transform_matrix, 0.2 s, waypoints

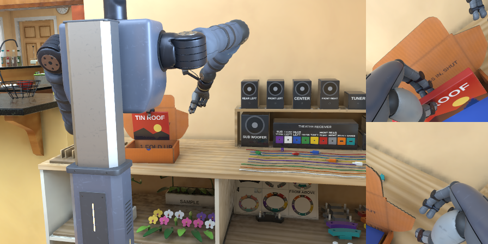R 687 -84 218, -4 37 -93, 99 12 0, 23, tips 15 27 125, 24 65 125, 6 66 125, -10 40 66, -21 39 60. L 570 86 219, 18 2 -98, -98 -9 -18, 8, tips 15 -35 124, 24 -58 126, 6 -58 125, -10 -42 56, -22 -41 51. Base. Camera -1089 -504 479, 95 25 -17, 25 -97 -3
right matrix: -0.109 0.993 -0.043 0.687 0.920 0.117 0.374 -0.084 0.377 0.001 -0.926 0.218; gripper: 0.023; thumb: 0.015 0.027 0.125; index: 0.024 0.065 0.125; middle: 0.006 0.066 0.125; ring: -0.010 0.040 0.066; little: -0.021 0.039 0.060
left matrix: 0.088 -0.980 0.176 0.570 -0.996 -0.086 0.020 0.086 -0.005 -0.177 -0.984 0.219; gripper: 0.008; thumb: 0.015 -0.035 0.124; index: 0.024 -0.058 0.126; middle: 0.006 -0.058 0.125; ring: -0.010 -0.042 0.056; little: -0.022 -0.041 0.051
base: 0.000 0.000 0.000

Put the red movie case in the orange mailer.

right matrix: -0.111 0.993 -0.043 0.687 0.920 0.119 0.373 -0.084 0.375 0.002 -0.927 0.218; gripper: 0.024; index: 0.024 0.066 0.125; middle: 0.006 0.066 0.126; little: -0.021 0.039 0.059
left matrix: 0.084 -0.972 0.221 0.574 -0.996 -0.083 0.013 0.086 0.005 -0.221 -0.975 0.213; gripper: 0.000; thumb: 0.017 -0.051 0.118; index: 0.022 -0.048 0.122; middle: 0.006 -0.050 0.122; ring: -0.011 -0.042 0.057; little: -0.021 -0.040 0.052
base: 0.000 0.000 0.001
